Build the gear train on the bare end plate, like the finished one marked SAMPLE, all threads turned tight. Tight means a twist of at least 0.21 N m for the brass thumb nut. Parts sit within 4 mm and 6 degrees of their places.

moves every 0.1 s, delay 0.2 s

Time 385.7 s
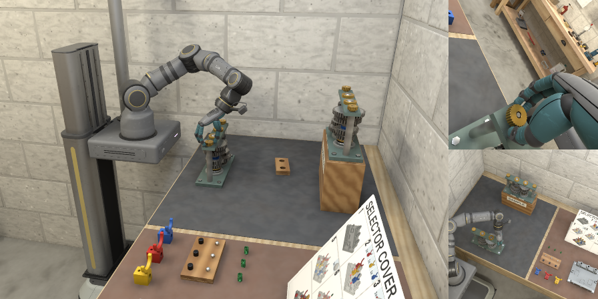C524 R486623540500600500402500478035t509515604i521563605m505563606e469569614

Rt502500500
R500494500
R499485500500498500500
R500477504500494500500t501500500
R502473511500488500500
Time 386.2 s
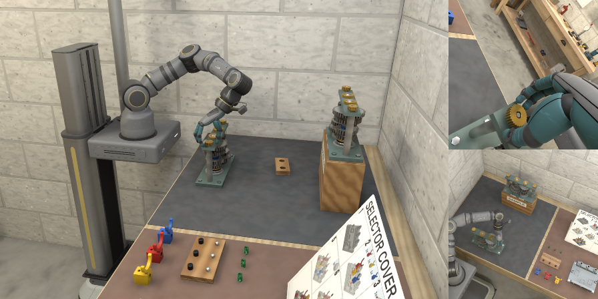C524 R486622540500600500402500478038t512514605i520565605m505565606e469568614

R504475520500482500500
R506479528500479500500
R506485533500477500500
R507490536500477500500e470485532
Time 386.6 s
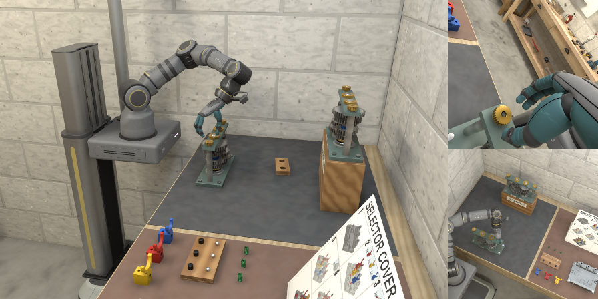C524 R487614544500600500407500464038t513514605i520564605m505565606e464564621

R507494537500477500500e468487530
R508496537500477500500
R508498537500477500500
R508498538500477500500
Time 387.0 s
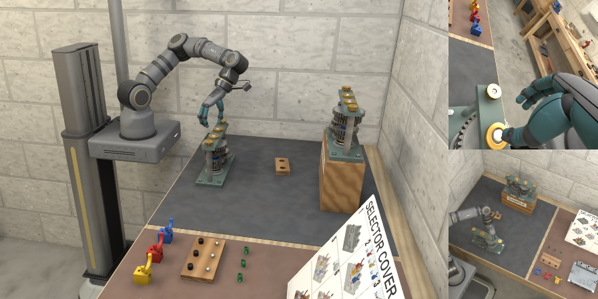C524 R490611556501600500419500441038t513514605i520564605m505565606e453559631

R507499538500477501500
R508500538500477501500
R508502538501477500500
R508504538501478500500
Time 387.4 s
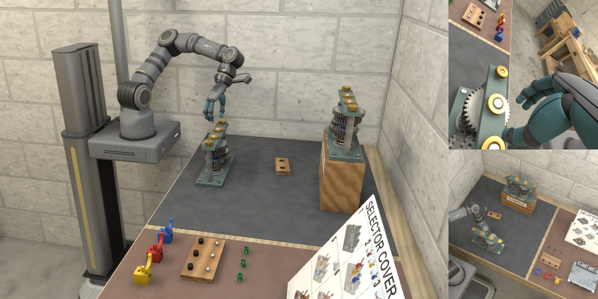C524 R492610569500600500438500422038t513514605i520564605m505565606e443557639

R508506537500478500500
R507509536500477500500
R507514533500477500500
R506519528501478500500
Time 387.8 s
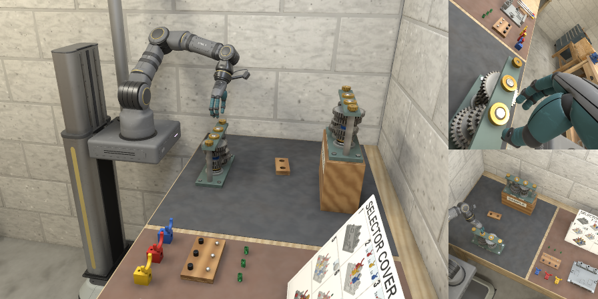C524 R495612581500600500460500408038t513514605i520564605m505565606e433557644

R504524519501482500500
R503526511500488500500
R501523504
hold
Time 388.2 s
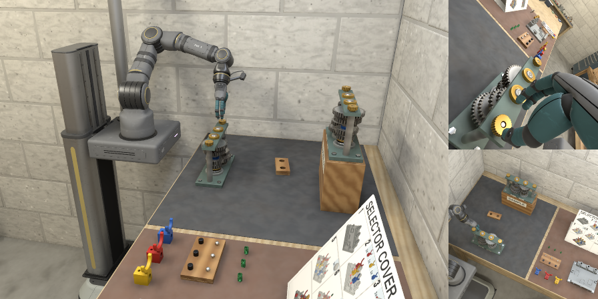C524 R497619591500600500484500401038t513514605i520564605m505565606e427557646

hold
hold
hold
hold
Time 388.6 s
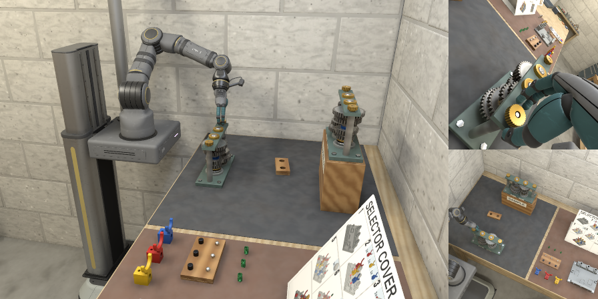C524 R497623591500600500486500401038t513514605i520564605m505565606e427557647

hold
R501500498t500501500i500499500m500499500
R501501498501499501500t500507499i500496499m500496499
Rt500503500i500498500m500497500
Rt500505500i500495500m500495500
Rt500503500m500495500
Rt500504500i500495500m500495500
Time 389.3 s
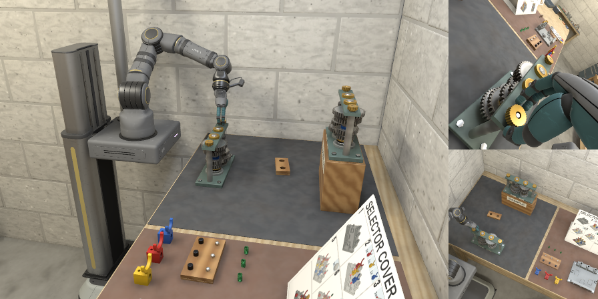C524 R497623591500600500486500401032t513518604i520562605m505562605e428557646

Rt500504500i500495500m500495500
Rt500499500i500495500m500495500
Ri500499500m500497500
Rt501511498i499495499m500495498
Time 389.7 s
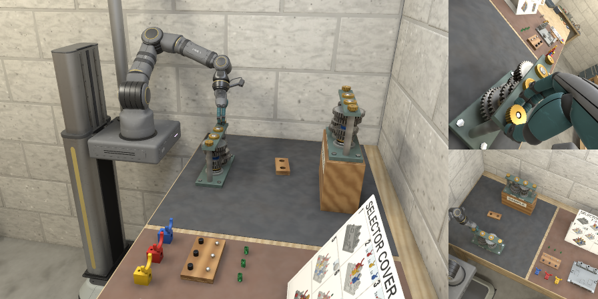C524 R497623591500600500487500401024t513520605i520557606m505556606e428557646

Rt502523493i499491497m500492496
Rt503529489i498486495m499487493
Rm499487494
Rt502527490i498485495m499486494
hold
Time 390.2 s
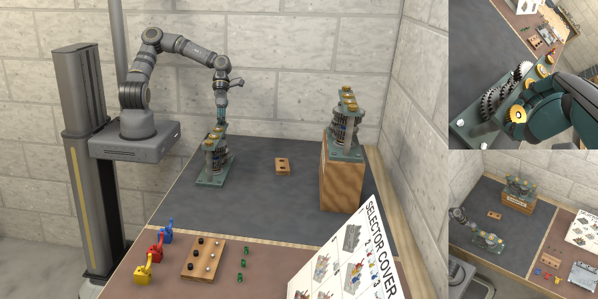C524 R497623591500600501487500401020t513522604i520555605m504554605e428557646

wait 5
R499499498
hold
hold
hold
R500499498500504500500
R500499498500511500500
R500499498500516500500
R500499499500519500500
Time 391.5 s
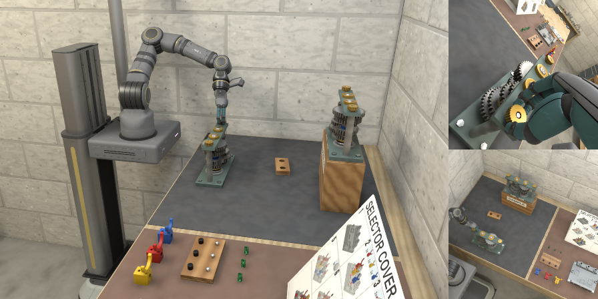C524 R497623591500600501485501401020t512522604i520555605m504554605e429558646

R499499499500519500500
R499499499500518500500
R499499499500517500500t507528489
R499499499500517500500
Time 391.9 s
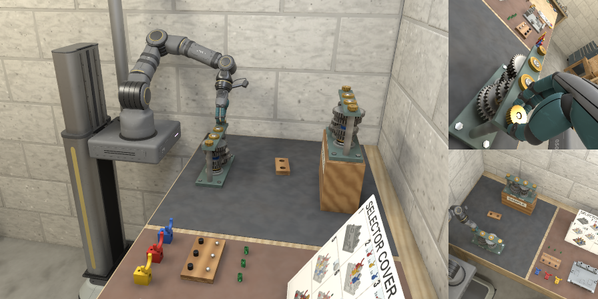C524 R497623591500600500463500407020t509522604i521554605m504555605e434561647

R499499499500516500500
R499499499500516500500t510527489
R499499499500516501500
R499499499500516501500t513527489
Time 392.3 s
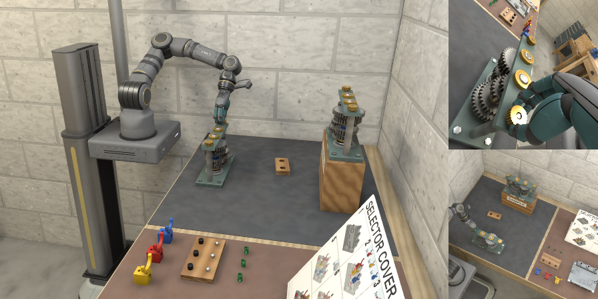C524 R497623591500600500449500414019t506523604i521554605m504555605e438563647

R499499499501513500500
hold
R499499499500504500500t515527489
hold
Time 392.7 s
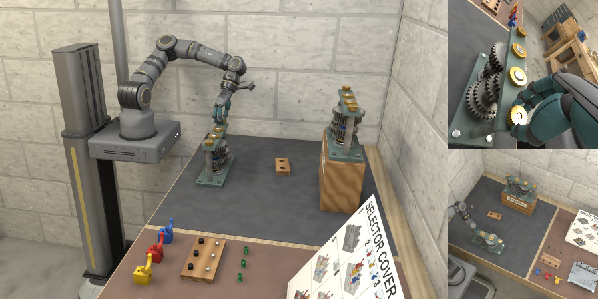C524 R497623591500600500436500423019t506523603i521553605m505555605e442565646

Rt516528489i496487495
hold
Rt513522493i497490496m500489496
Rt504508498i500496499m500496499
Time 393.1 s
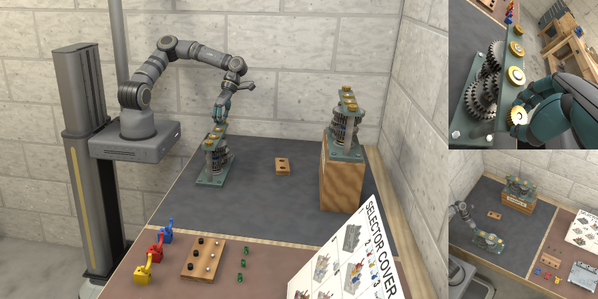C524 R497623591500600500435500424019t506523604i521553605m505555605e442565646

Rt498500500i501500500m500501500
Rt498499500i501501500m500501500
Rt499499500i500502500m500502500
Rt500499500i500502500m500503500
Rt501495500i500506500m500506500
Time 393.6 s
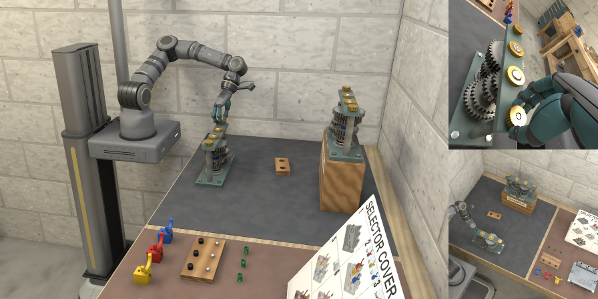C524 R497623591500600500434500424024t505520604i522556605m505557605e442565646

Rt505491500i499509500m500509500
Rt506493500m500507500
Rt505496500i499505500
Rt503499500
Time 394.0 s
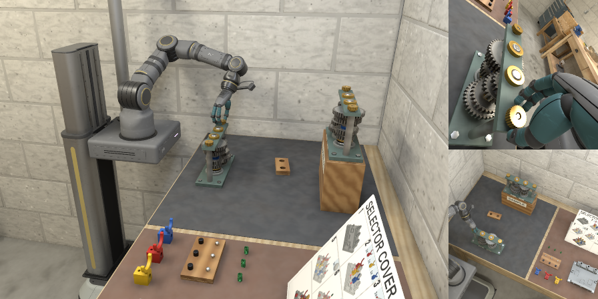C524 R497623591500600500434500425038t509513604i521563605m505565605e443565646

Rt502500500
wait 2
R500490499
R499479499t500498500i500503500m501503500
R493465500t500492500i500509500m501508500
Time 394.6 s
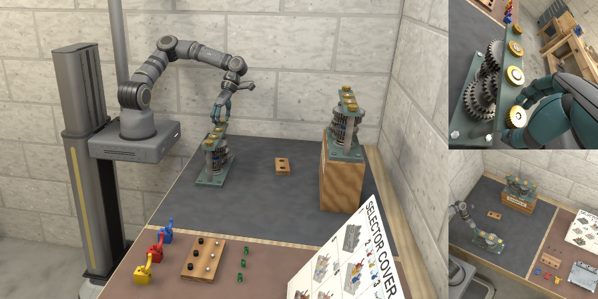C524 R497622591500600500434500425041t512512604i520565605m505566605e442565646

R484457500t500491500i500510500m500509500
R473455502m500507500
R465460502
R465468502
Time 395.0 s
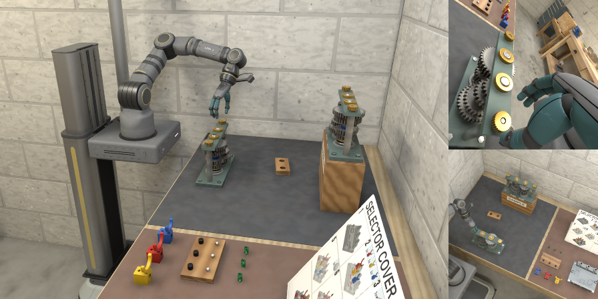C524 R494612591500600500434500424055t512506604i520573605m505573605e437560645

R471477501
R482486500
R492494500
hold
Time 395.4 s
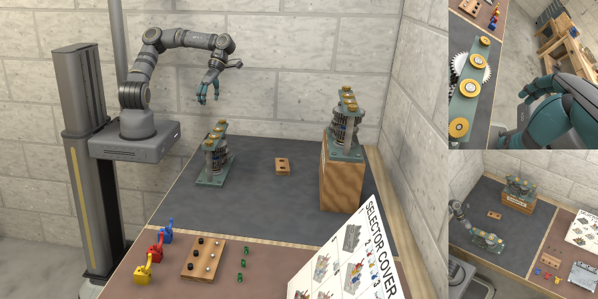C524 R483601592500600500434500424059t512504604i520575605m505575605e427557646

hold
hold
hold
hold
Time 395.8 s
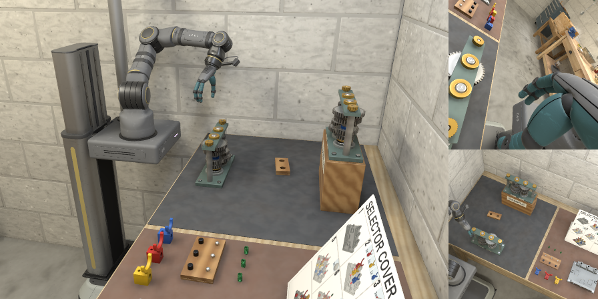C524 R482600592500600500434500425059t512504604i520575605m505575605e426557646

hold
hold
hold
hold
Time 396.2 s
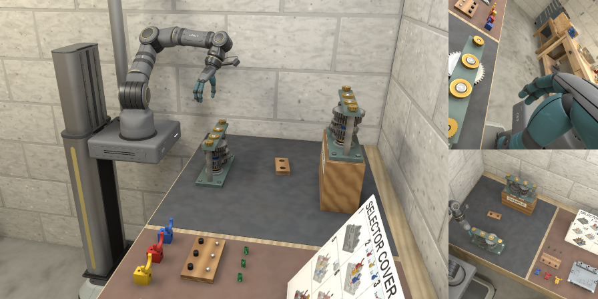C524 R482601592500600500434500425059t512504604i520575605m505575605e426557646

hold
hold
hold
hold
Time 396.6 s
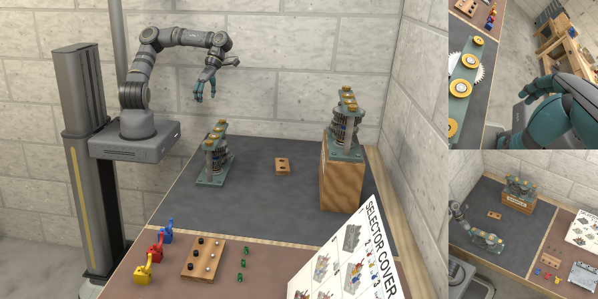C524 R482601592500600500434500425059t512504604i520575605m505575605e426557646

done
